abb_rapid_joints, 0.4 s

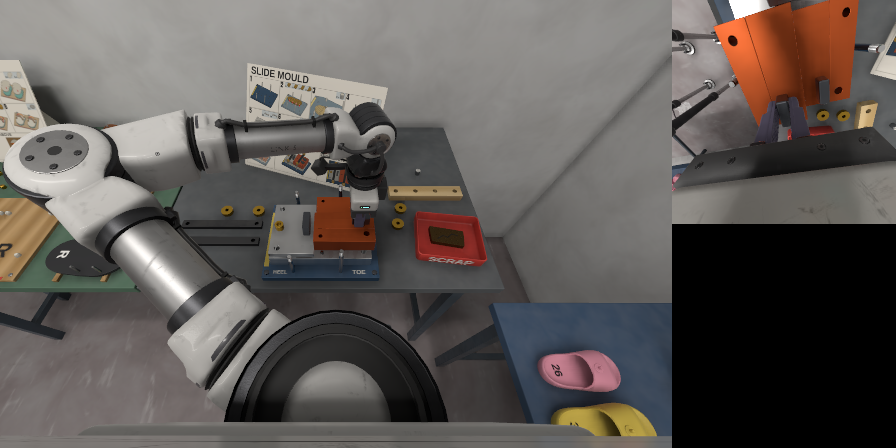R joints -58 104 88 130 -102 -82 18, 602 -50 133, 1 1 -100, 100 0 1, 16. Torso joints 649. Base. Head 0 54. Camera 243 0 610, 58 0 -81, 0 -100 0
MoveAbsJ [-57.9,104.5,88.3,130.2,-101.7,-82.3,18.2], vmax, fine, tool0;
g_MoveTo 15.7;
Set_torso [648.6];
Set_base [0.0,0.0,0.0];
Set_head [0.1,54.4];

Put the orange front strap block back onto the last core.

MoveAbsJ [-57.6,104.3,89.0,130.2,-101.3,-82.4,17.9], vmax, fine, tool0;
g_MoveTo 0.0;
Set_head [-0.1,54.3];
